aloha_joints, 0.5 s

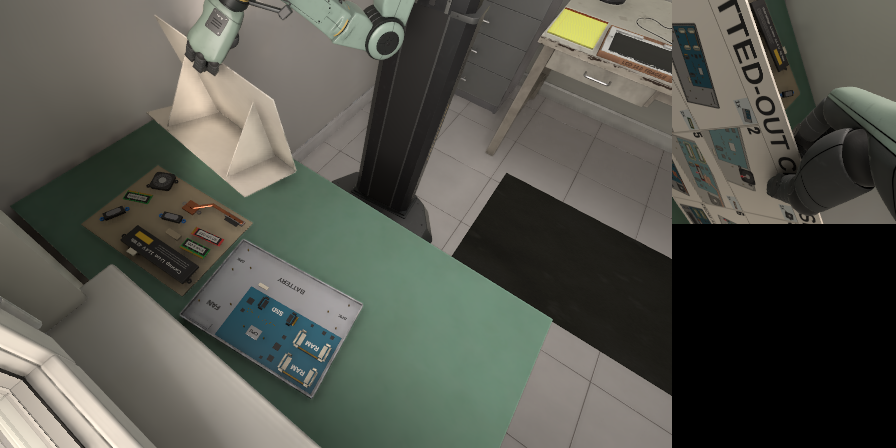R joints 39 6 123 -5 -96 -57, 424 -334 298, -25 -52 -81, 95 2 -31, 0, tips 20 48 148, 26 65 150, 5 61 150, -16 58 145. Torso joints 814. Base. Camera 991 291 836, -52 -24 -82, -51 86 7
[0.681, 0.104, 2.147, -0.081, -1.672, -0.993, 0.00, 0.020, 0.048, 0.148, 0.026, 0.065, 0.150, 0.005, 0.061, 0.150, -0.016, 0.058, 0.145, 0.814, 0.000, 0.000, 0.000]

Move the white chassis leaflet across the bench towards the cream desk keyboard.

[0.507, 0.030, 2.252, -0.091, -1.704, -0.989, 0.00, 0.022, 0.072, 0.138, 0.026, 0.048, 0.143, 0.006, 0.054, 0.146, -0.016, 0.057, 0.145, 0.814, 0.000, 0.000, 0.000]
